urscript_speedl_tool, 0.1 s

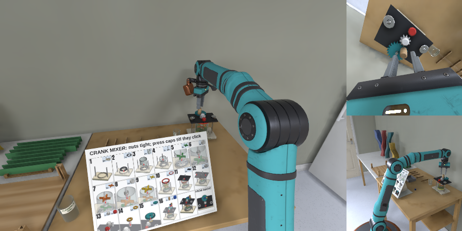R 162 393 870, 0 100 0, -56 0 -83, 34. Base. Camera 1393, 0 47 88, 100 1 0

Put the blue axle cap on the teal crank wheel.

speedl(in_tool([0.039, 0.166, 0.007, -0.01, -0.25, -0.45]), a=5)
rq_move(176)
set_base([0.000, 0.000, 0.00])
